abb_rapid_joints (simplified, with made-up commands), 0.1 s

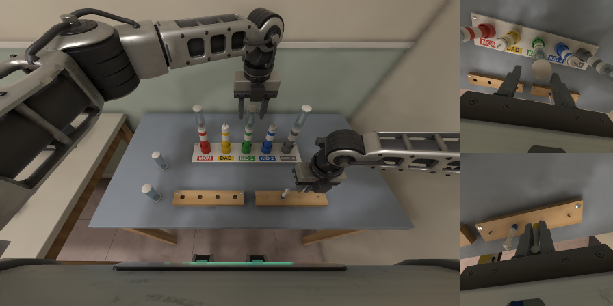R joints 78 63 -109 129 -114 71 -109, 303 -231 79, 0 0 -100, -1 -100 0, 12. L joints 91 -3 -91 63 -89 89 -114, 483 -66 223, 1 0 -100, 0 -100 0, 53. Torso joints 454. Base. Head 0 54. Camera 112 -1 537, 58 0 -81, 0 -100 0
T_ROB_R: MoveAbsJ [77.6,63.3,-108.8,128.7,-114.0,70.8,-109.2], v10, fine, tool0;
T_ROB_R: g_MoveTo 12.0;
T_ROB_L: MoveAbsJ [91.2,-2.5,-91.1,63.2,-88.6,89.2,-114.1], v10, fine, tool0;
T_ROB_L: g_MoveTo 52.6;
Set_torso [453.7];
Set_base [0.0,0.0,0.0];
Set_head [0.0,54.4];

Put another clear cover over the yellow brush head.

T_ROB_R: MoveAbsJ [80.6,56.7,-105.0,125.2,-107.8,74.6,-108.1], v300, fine, tool0;
T_ROB_R: g_MoveTo 6.0;
T_ROB_L: MoveAbsJ [90.8,4.7,-91.6,77.5,-89.1,88.4,-107.2], v600, fine, tool0;
T_ROB_L: g_MoveTo 47.6;
Set_base [-0.1,-0.1,0.0];
